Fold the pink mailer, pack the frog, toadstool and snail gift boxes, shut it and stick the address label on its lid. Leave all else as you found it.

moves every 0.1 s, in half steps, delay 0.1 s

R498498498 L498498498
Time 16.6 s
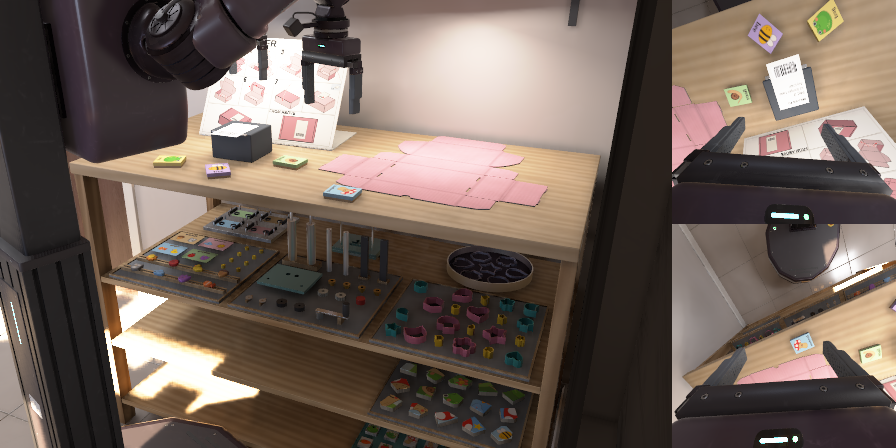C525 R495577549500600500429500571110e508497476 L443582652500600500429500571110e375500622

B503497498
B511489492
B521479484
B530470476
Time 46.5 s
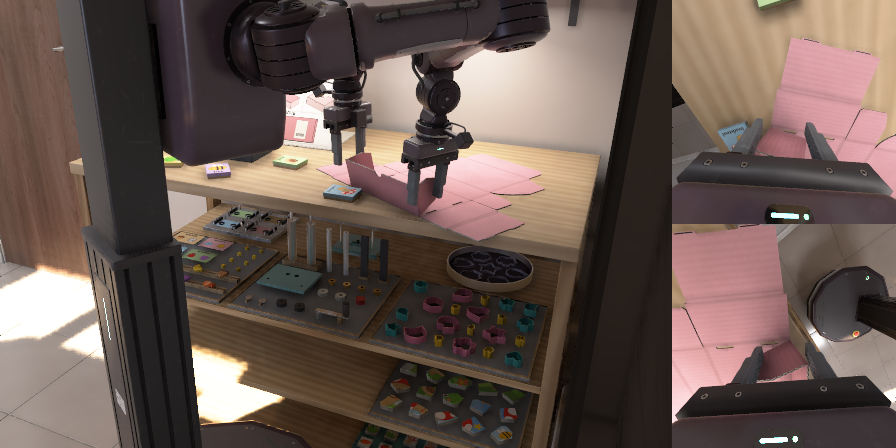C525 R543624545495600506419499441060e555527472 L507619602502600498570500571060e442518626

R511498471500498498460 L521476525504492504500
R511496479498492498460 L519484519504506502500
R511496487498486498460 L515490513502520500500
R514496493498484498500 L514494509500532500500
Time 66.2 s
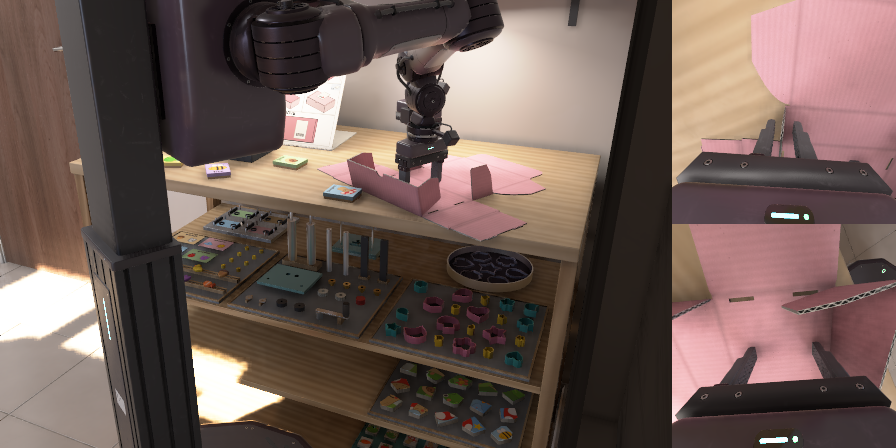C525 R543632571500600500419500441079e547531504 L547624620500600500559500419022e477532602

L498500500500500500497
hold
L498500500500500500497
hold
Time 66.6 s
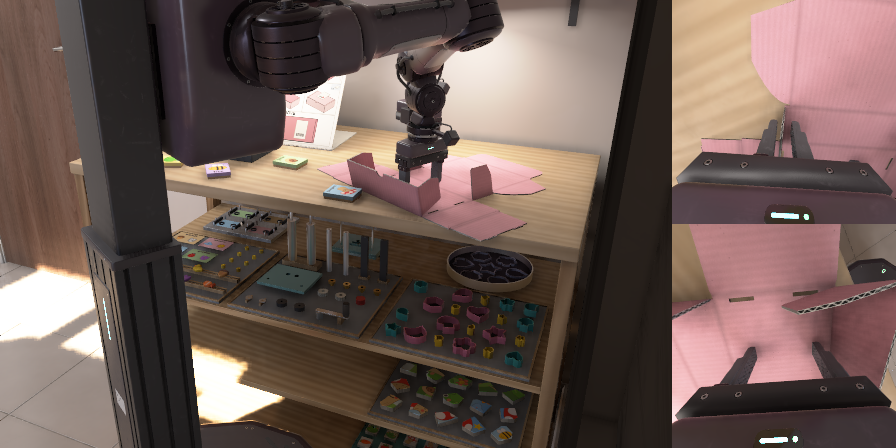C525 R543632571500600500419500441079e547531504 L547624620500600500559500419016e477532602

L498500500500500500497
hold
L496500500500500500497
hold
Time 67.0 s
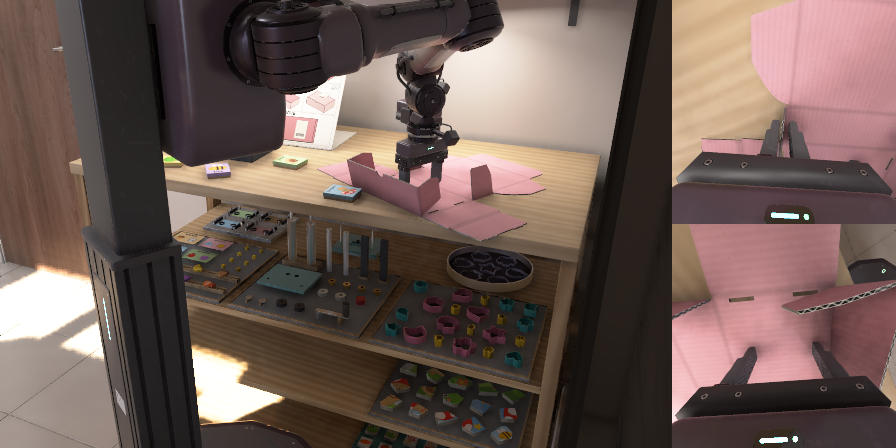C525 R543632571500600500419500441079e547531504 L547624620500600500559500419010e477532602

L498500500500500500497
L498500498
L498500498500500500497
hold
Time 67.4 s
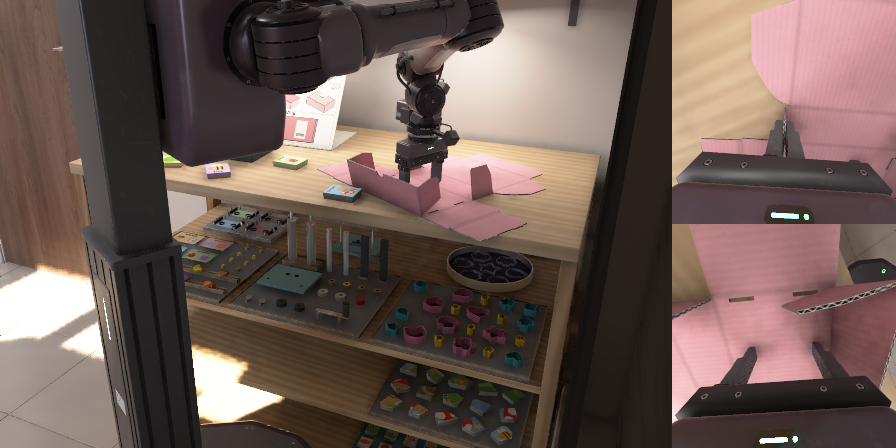C525 R543632571500600500419500441079e547531504 L547624620500600500559500419002e477532602

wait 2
L490492496498500504500
L483482489496500506507
L469474478491500512500
L459470470489500515500
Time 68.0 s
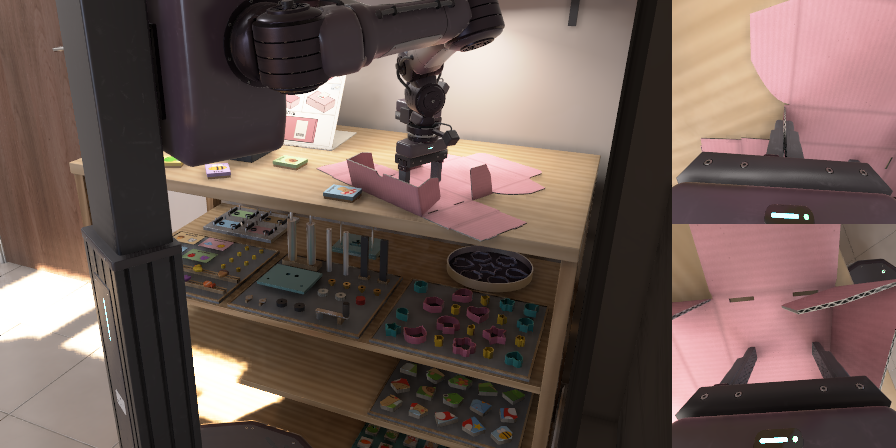C525 R543632571500600500420500440079e547530503 L546623619499600500560500420003e475530604

L456474464489502513500
L460482468
L465492472502502494500
L469496474513502483507
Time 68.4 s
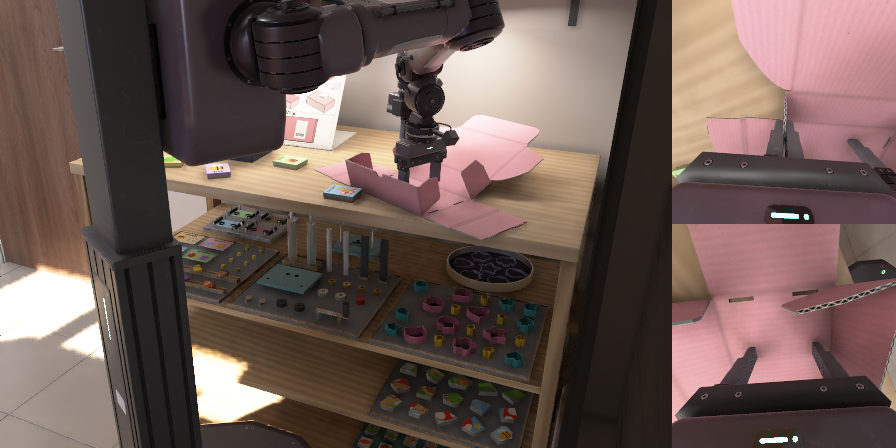C525 R542632571500600500420500440079e547531504 L538619614495600497560501420003e469525611

L471500475517504475500
L475504477519502473500
L477508479521502473500
L479512479521502473500e463496522
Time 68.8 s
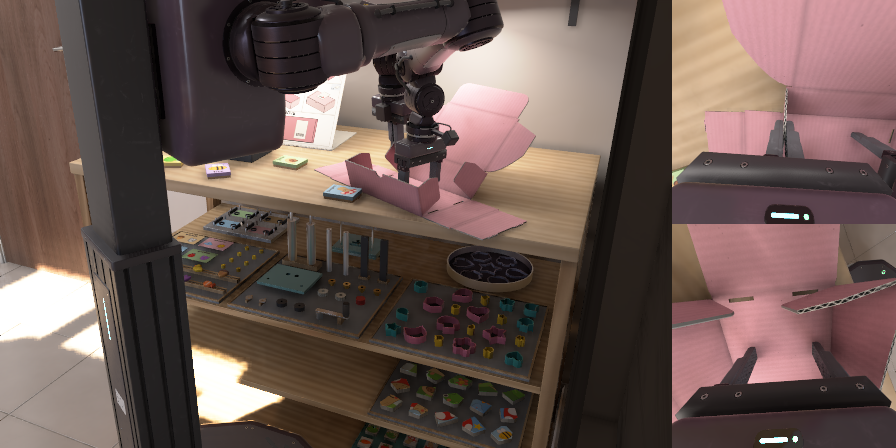C525 R542632571500600500420500440079e547531504 L533619610516598512560500420003e455523621

L479514479519502473500
L481518481519502475500
L483520481515502479500
L485522483511502485500
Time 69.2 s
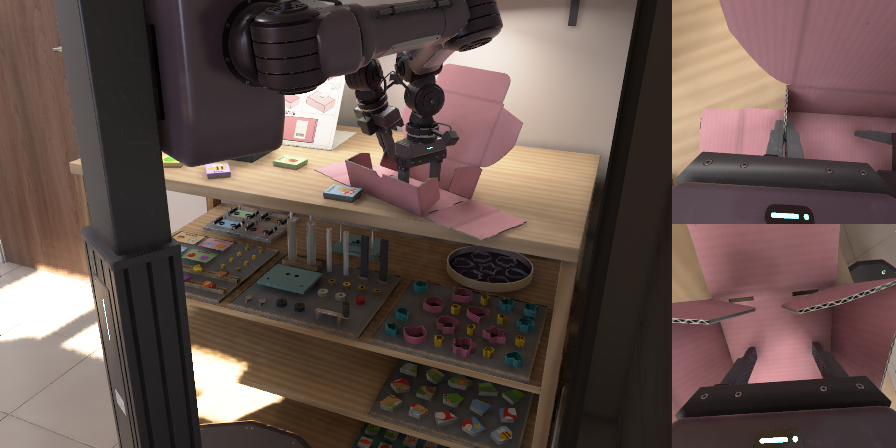C525 R542632571500600500420500440079e547531504 L530620607537589528560500420003e449524625

L487526485
R502512494500502500466 L491528490500502500500
R509492488 L494524492
R515468477 L498518494
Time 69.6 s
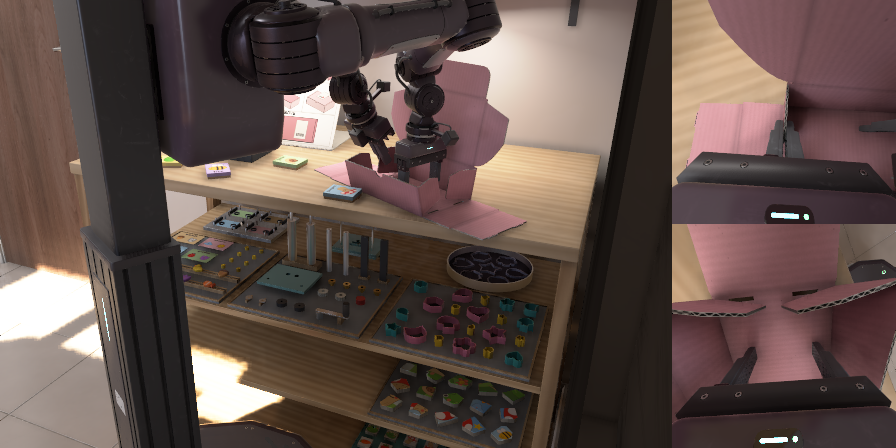C525 R543632571500600500420500440079e547531503 L527624606542585531560500420003e449526625

R526454463
R532460452
R535472446 L496508496
R532480452
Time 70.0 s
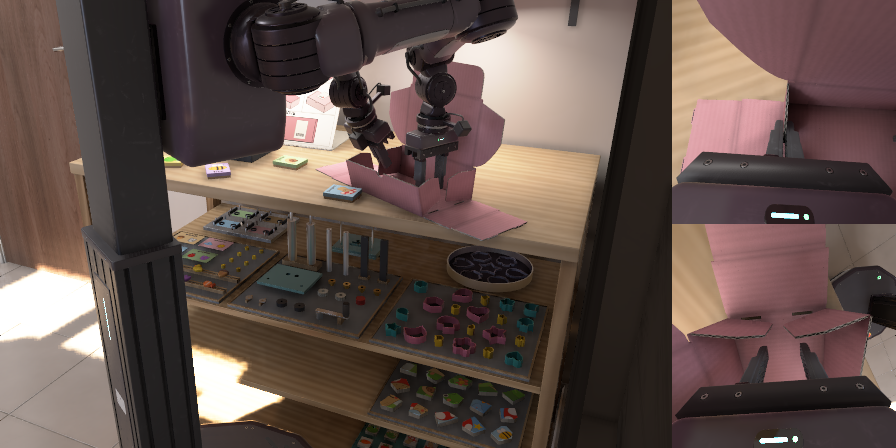C525 R549624562500600500420500440045e551525492 L527625605542585531560500420003e449526625

R520478469
R505468486500500500460e498478490
R497446486498498500460
R499432474498494500460
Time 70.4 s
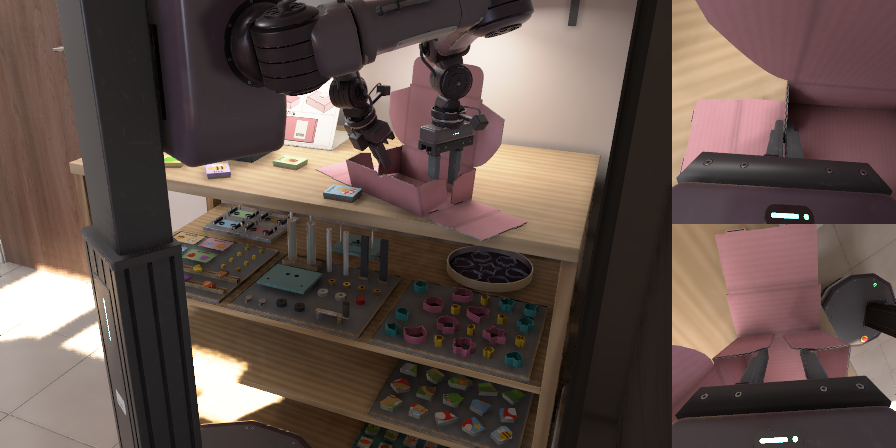C525 R553618556500600500420500440045e552520486 L527625605542585531560500420003e449526625

R517460445500484500500
R534500416500474500460
R543518404500470502500 L498506498500500502500
R543518406500468502500e504502422
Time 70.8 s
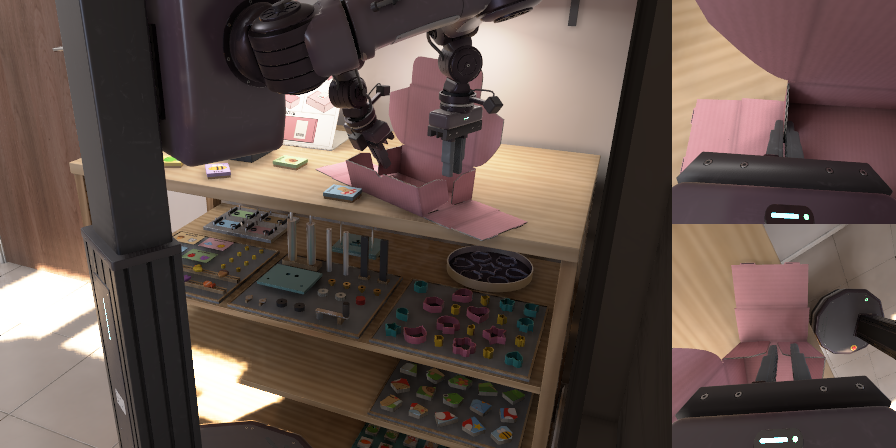C525 R557612542500600500430500429004e554518470 L527625605542585531559500420003e449526625

R538516416500468500500e497496434
R536516428500468498500e497502446 L496506498
R533514444500466498500
R530514457500466500500
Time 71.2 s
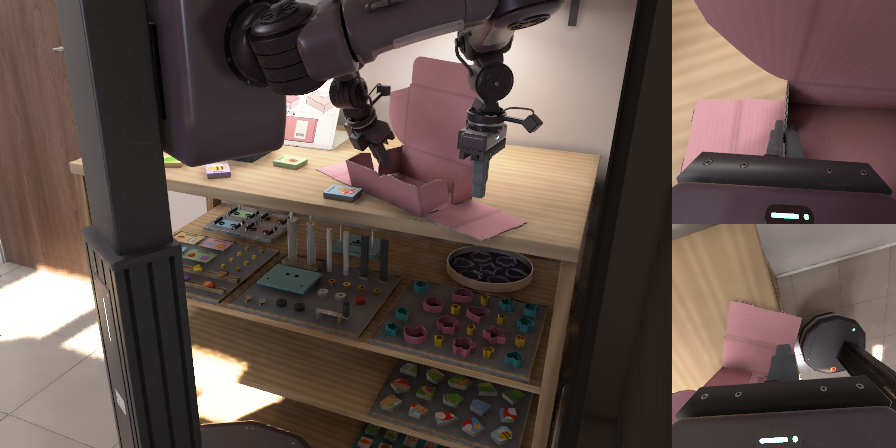C525 R566616524500600501450500414000e553518456 L527625605542585531559500420003e450526625

R529512473498466500500
R527508487498464500500
R522506499500462500500e506518508
R520508505500464500500e505516512
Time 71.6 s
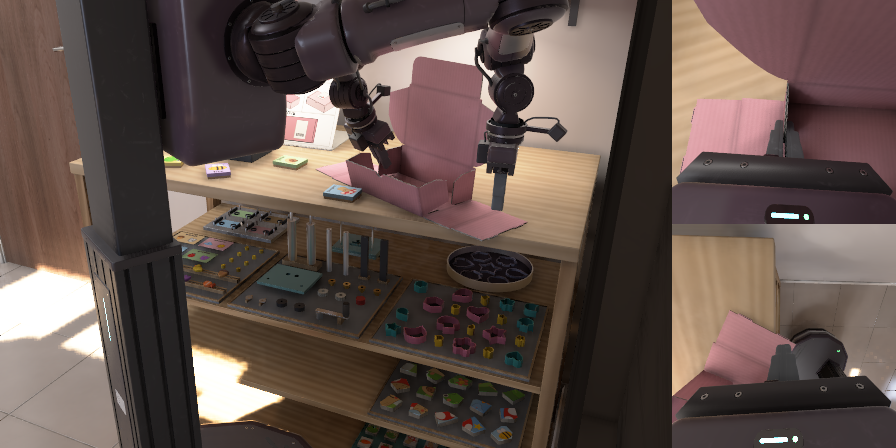C525 R573618520500600500476500403000e553520454 L527625605542585531560500420003e450526625

R520508507500464498500
R521506511500462498500
R519506511500462500500e507514522
R520508509500464500500
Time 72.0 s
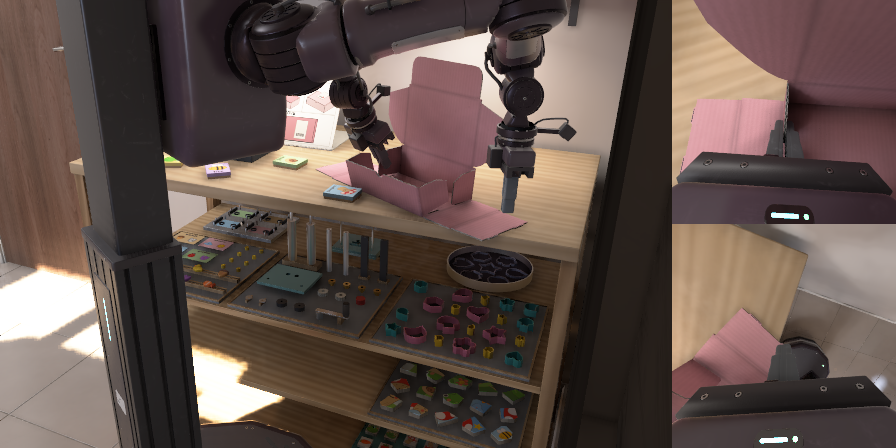C525 R578620521500600500504500400000e554521458 L527625605542585531559500420003e450526625

R522508507500464500500
R522506509502464500500
R520506509502464500500
R520506509500464498500e505516520
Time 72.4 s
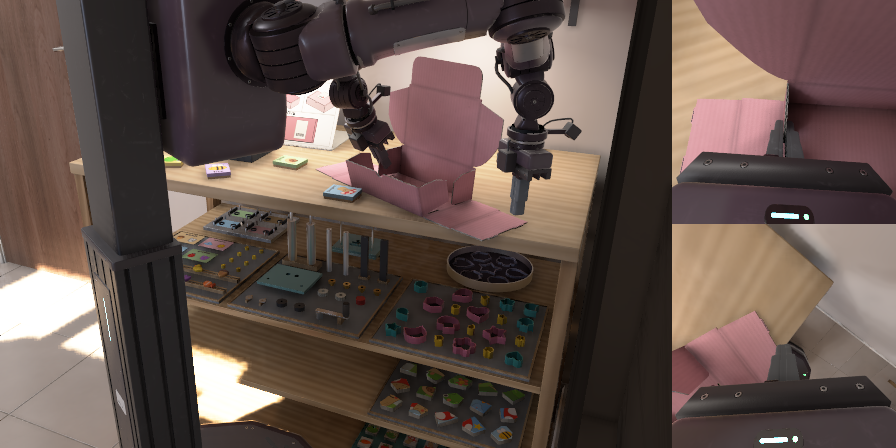C525 R583622523499600500532501405000e554522462 L527625605542585531560500420003e450526625

R520506509500464498500
R518506507500466500500
R512504505500476500500
R506502502500486500500
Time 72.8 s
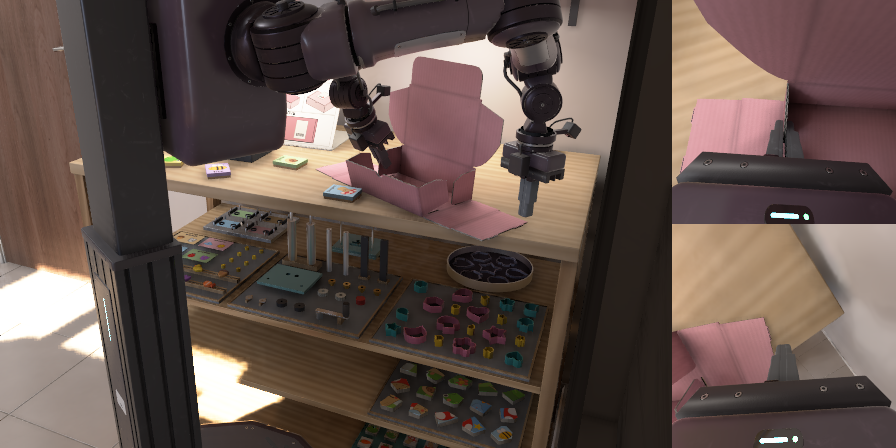C525 R588624525500600500556500417000e555524465 L527625605542585531560500420003e450526625

R502500500
R500500500500498498500
hold
R498498500500500500500
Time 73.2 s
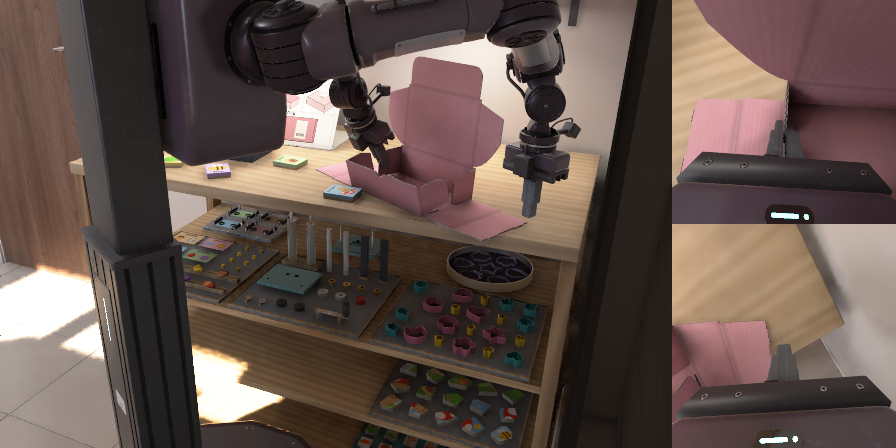C525 R589624525500600500560500420000e555524466 L527625605542585531559500420003e450526625

hold
R498502500
R502522500
R506542500500498500500e505536512
R504542502e505540512
